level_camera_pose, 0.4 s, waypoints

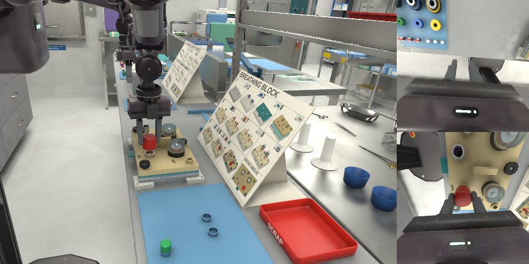R -122 363 761, 0 100 0, 92 0 38, 39. L -271 300 1197, 0 100 0, 28 0 -96, 27. Base. Camera 1321, 2 40 92, 100 -6 0
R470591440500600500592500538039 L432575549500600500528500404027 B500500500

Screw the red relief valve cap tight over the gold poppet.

R470595441500600500590500544000
